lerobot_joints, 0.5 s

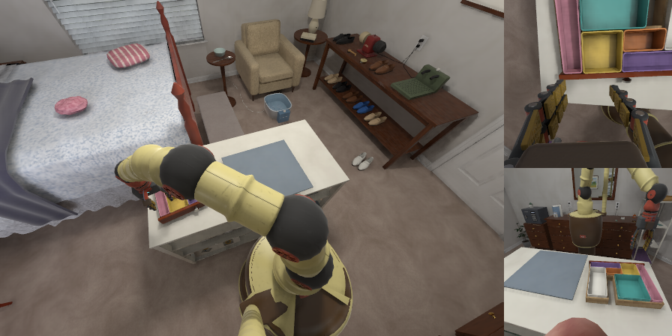R joints -41 21 50 59 0 50 38, 524 428 204, 0 0 -100, 6 -100 0, 70. Torso joints 400. Camera 41 167 1022, 50 -22 -84, -39 -92 0
{"j1.pos": -41.0, "j2.pos": 20.8, "j3.pos": 50.3, "j4.pos": 58.7, "j5.pos": -0.2, "j6.pos": 50.0, "j7.pos": 37.7, "grip.pos": 53, "t1.pos": 399.7}

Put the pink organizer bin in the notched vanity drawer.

{"done": true}
